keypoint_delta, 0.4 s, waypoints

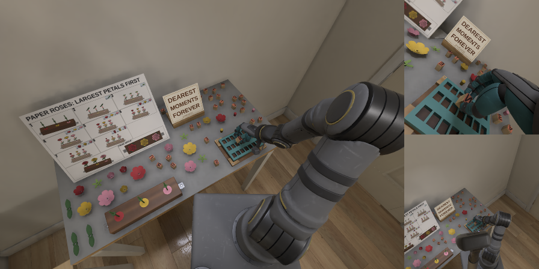R 158 662 408, -20 98 6, -48 -15 86, 15, tips 13 25 104, 20 54 105, 5 52 106. Base. Head 1 57. Camera 738, 0 84 54, 100 0 0

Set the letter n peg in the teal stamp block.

R500520498493498517505502490t501515495i499494498m499492496 B500500500
